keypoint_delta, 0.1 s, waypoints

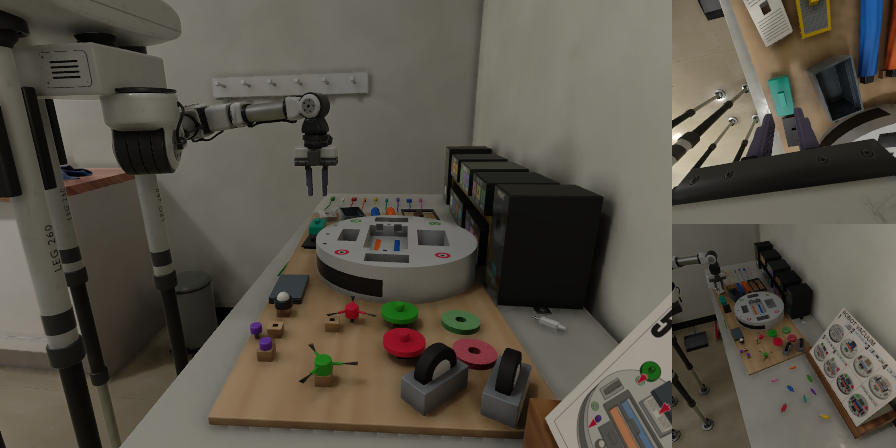R -55 212 1014, 0 100 0, 99 0 -11, 28. Base. Camera 339, -1 29 96, 100 2 0

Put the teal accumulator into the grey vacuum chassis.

R500547500501501502501500502 B500500500
